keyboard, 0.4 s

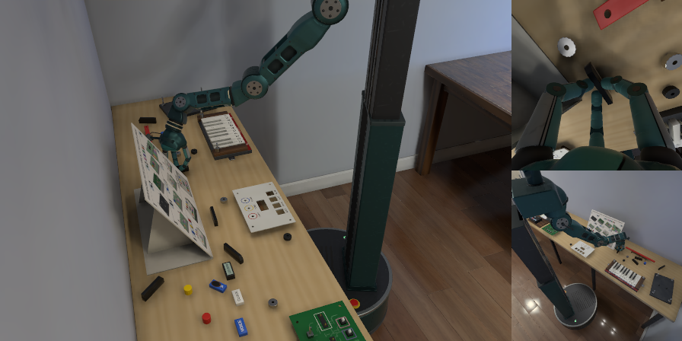R -320 925 1347, 0 100 0, 65 0 76, 12, tips 0 -14 151, 14 8 152, -12 7 151. Base. Camera 954, -2 58 82, 100 3 0

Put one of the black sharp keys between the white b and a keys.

> r7 x12 thumb 0 1 0 middle 2 -1 -1
